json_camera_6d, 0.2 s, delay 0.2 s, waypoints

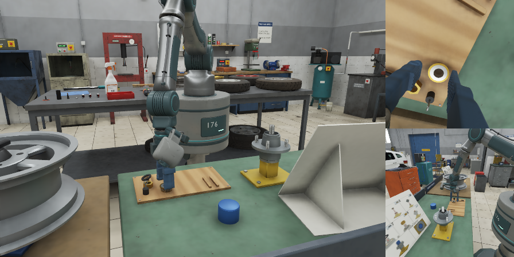R -74 171 795, 4 98 19, 42 16 -90, 54. Base. Camera 418, 0 -96 -27
{"arm": {"position": [-0.074, 0.171, 0.795], "rotation": [0.908, -0.118, 0.401, 0.416, 0.156, -0.896], "gripper": 0.054}, "base": [0.000, 0.000, 0.000]}

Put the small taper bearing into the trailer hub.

{"arm": {"position": [-0.074, 0.182, 0.801], "rotation": [0.909, -0.116, 0.401, 0.415, 0.153, -0.897], "gripper": 0.014}, "base": [-0.001, 0.000, 0.000]}
